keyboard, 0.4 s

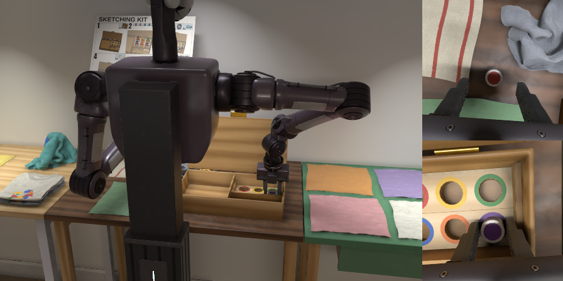R 214 773 1453, 3 98 20, 99 0 -17, 36. L -242 721 1651, 5 95 30, 99 0 -17, 64. Base. Camera 814, 0 36 93, 100 1 0

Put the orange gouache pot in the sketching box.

R> r3 z8
